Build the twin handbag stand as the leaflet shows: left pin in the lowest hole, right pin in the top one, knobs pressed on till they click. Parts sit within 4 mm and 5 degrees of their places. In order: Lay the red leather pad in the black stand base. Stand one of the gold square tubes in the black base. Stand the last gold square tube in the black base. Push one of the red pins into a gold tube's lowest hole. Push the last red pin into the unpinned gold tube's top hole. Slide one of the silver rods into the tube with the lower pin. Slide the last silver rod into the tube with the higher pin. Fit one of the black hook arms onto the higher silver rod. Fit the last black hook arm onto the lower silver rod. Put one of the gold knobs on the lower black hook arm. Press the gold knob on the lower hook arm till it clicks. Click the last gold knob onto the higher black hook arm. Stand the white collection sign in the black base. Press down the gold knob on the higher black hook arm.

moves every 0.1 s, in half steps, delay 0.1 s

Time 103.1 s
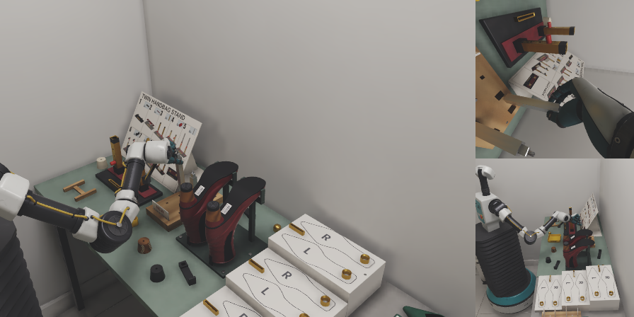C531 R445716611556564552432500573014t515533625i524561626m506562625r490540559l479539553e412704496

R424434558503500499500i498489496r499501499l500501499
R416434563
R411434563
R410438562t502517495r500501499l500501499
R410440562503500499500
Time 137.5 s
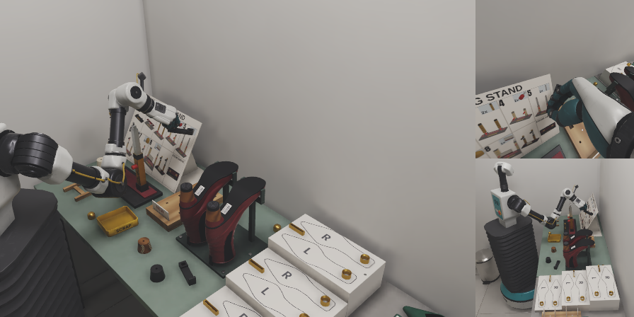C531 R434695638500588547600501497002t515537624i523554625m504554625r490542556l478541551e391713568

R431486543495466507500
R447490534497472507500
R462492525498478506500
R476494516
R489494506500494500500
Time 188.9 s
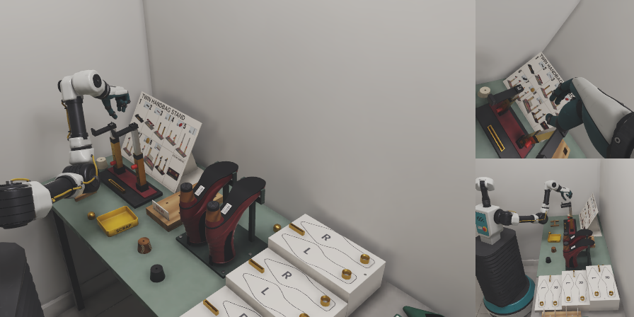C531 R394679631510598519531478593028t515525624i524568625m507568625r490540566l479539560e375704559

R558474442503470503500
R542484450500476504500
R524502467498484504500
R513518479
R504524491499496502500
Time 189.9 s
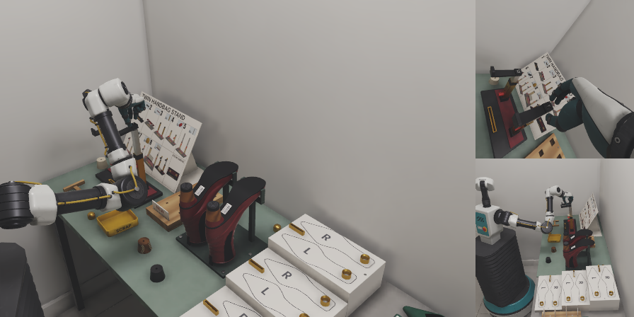C531 R406681619503598522511478597028t515525624i524568625m507568625r490540566l479539560e416701536

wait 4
R497496497
hold
hold
hold
R499506497
R499516497
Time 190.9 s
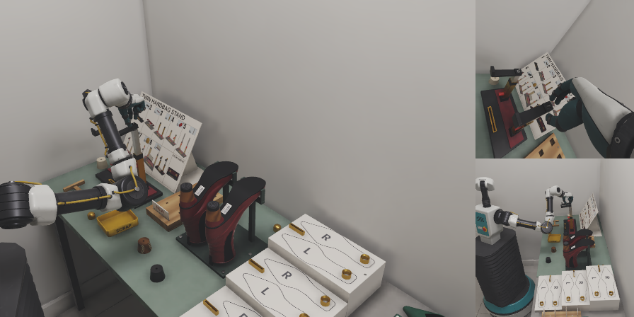C531 R406681619503598522511478597028t515525624i524568625m507568625r490540566l479539560e416701536

R499520497498500499500
R498516499
R496512498
R496510498
hold
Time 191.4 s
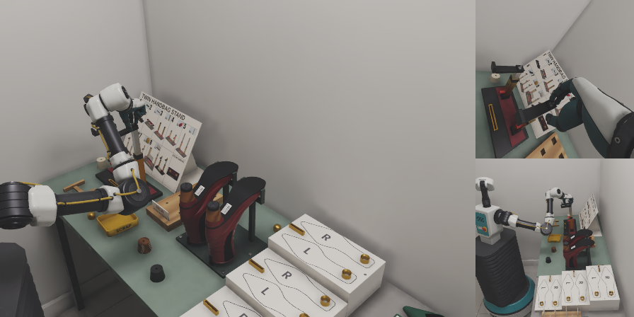C531 R406686619503598521511479597028t515525624i524568625m507568625r490540566l479539560e419702532

hold
hold
R498500499m500500501
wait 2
R499480497
R499458497t500493500i500507500m500507501
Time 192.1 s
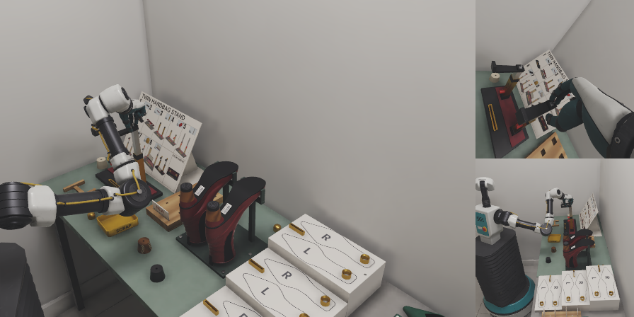C531 R406686619503598521511478597028t515525624i524568625m506568625r490540566l479539560e420702532

R491438496500496500500t500491500i500509500m499511500
R482434491499492497500m500508499
R466450482497484497500
R452472474497476497500
R438494466495468496500
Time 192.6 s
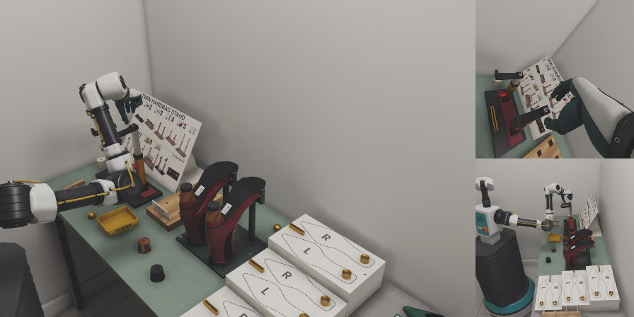C531 R403675618503598520506480598046t515517624i524577625m506578625r490540566l479539560e411700542

R429508462493464495500
R424522464492460494500
R424532469492460494500
R427544472492458494500m500499500
R434554477493458497500
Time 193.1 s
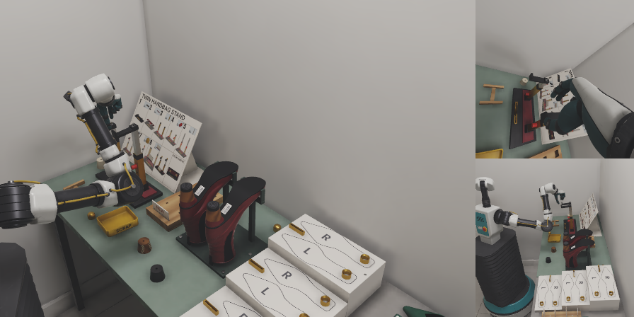C531 R389678610502599516478485596046t515516624i524577625m506578625r490540566l479539560e412701540

R442564478493458497500
R447572481493458497500
R455580479491460496500
R462586478491460496500
R467592476493458497500
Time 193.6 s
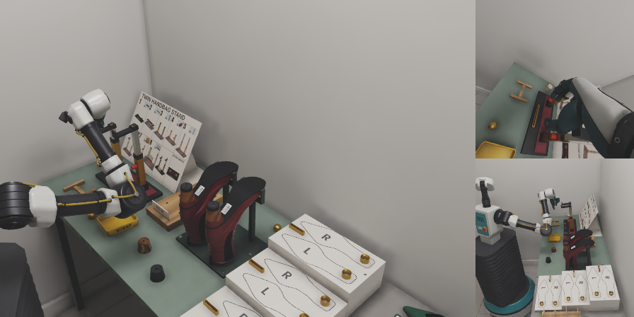C531 R374694605502599510446492584046t515516624i524577625m506577625r490540566l479539560e416707533

R472594473492458499500
R476596469492460499500
R480600466492460499500
R482600460494460500500
R485602457496460500500
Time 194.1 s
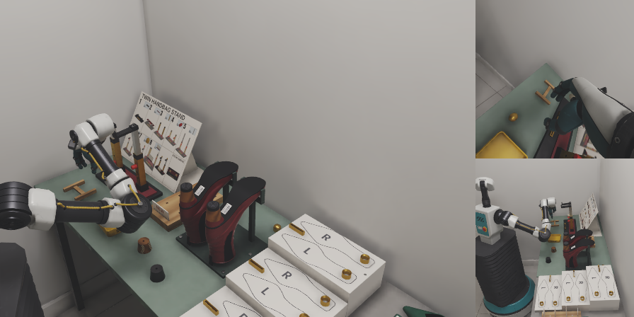C531 R367720597502600503418500557046t515516624i524577625m506577625r490540566l479539560e421711523

R490600455497462501500
R496592457497466503500
R500574470497476503500
R499558480499486502500
R499540491
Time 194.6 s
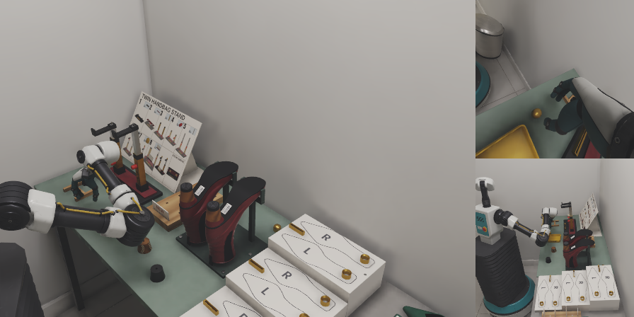C531 R366744587500600500405500531046t515516624i524577625m506577625r490540566l479539560e424714513

R500526496
R498514499
R498508499
R498502499
hold
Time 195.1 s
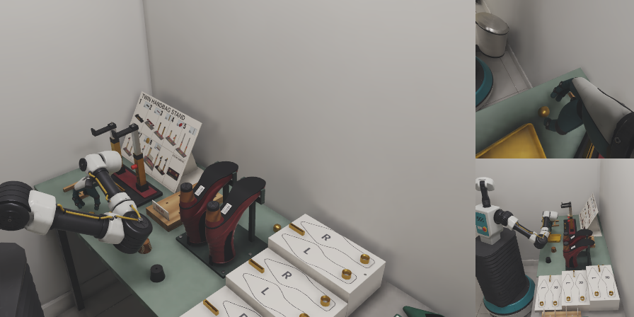C531 R366751586500600500404500528046t515516624i524577625m506577625r490540566l479539560e422719511

hold
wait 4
R498510499
R498524499
R499538497
R501538498t500505500i500496500m500496500
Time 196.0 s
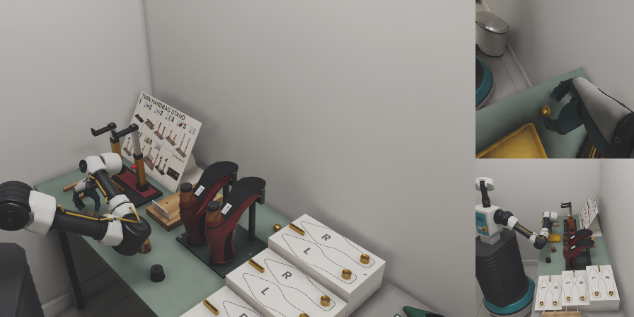C531 R366753586500600500404500528046t515516624i524577625m506577625r490540566l479539560e421721511

R498532499
R498524499i500496500m500496500
R499512497t500504500i500496500m500496500
Ri500496500m500496500
Rt500503500i500496500m500496500
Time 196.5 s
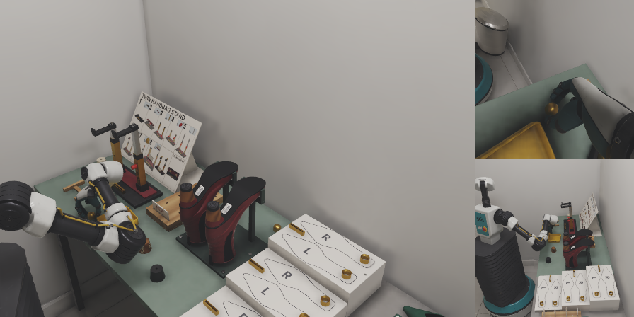C531 R366762587500600500404500529036t515521624i524572625m506572625r490540566l479539560e417726509

Rt500504500i500496500m500496500
Rt500504500i500496500m500496500
Rt500504500i500496500m500496500
Rt500504500i500496500m500496500
Rt500504500i500496500m500496500
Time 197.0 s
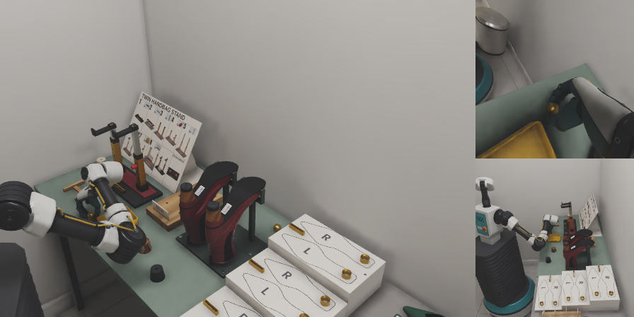C531 R366762586500600500404500529025t515526624i524566625m506565625r490540566l479539560e418726509

Rt499500500i500496500m500501500
Ri500495500m500501500
Rt500506498i499499499m500497499
Rt502517496i499495498m500492498r500501498l500500498
Rt502517496r500500497
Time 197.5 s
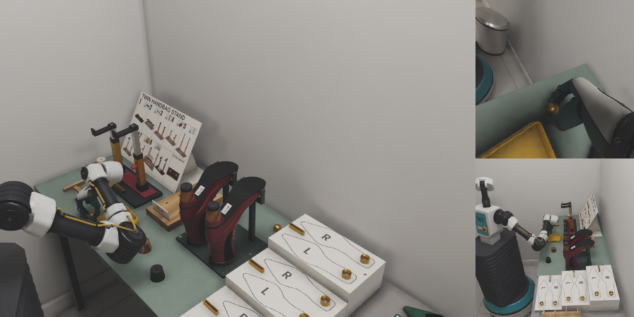C531 R366762586500600500404500529023t515526625i524561626m506565625r490540566l479539560e417726509

R500496500t502518495i499493498m499492497l501500497
Ri498492497m499491496r500500497
Rt502518494r500500497l501500498
R498498499i498491497m500490496l500500498
Rt501519494r500500497l500500498
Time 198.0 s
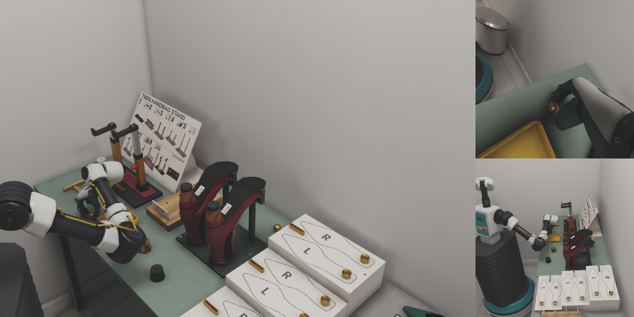C531 R366762587500600500404500529019t515529624i524562625m506563625r491540562l479540556e417726509

hold
R498486499r499501497l500501498
R498464499l500501498
R497438501l500501498
R495416507501504498500t501520494m499490496r500501499l500501498
